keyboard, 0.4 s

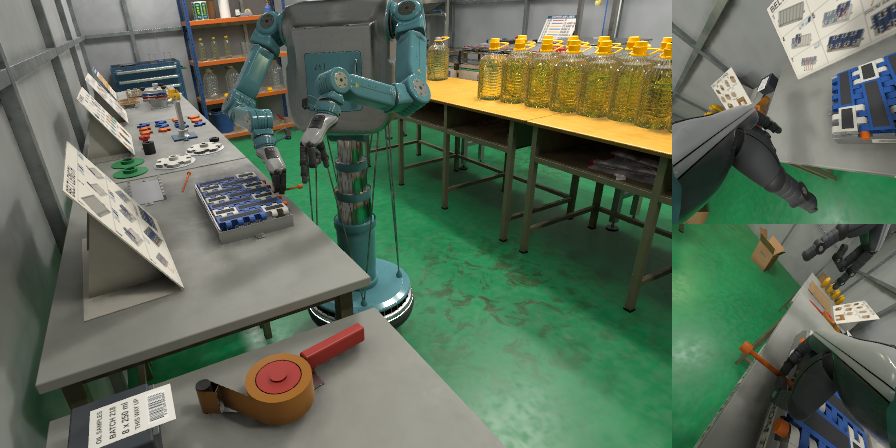R -203 481 1229, -4 100 -2, 37 0 -93, 0, tips 18 35 107, 19 54 108, 6 44 68. L -79 369 1081, 0 100 0, 43 0 90, 72, tips 16 12 123, 15 -105 124, 7 -43 74. Base. Camera 1365, -3 43 90, 100 8 0

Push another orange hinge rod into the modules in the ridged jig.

R> z8 thumb 0 -7 0 index -1 8 0 middle 0 0 1 L> x1
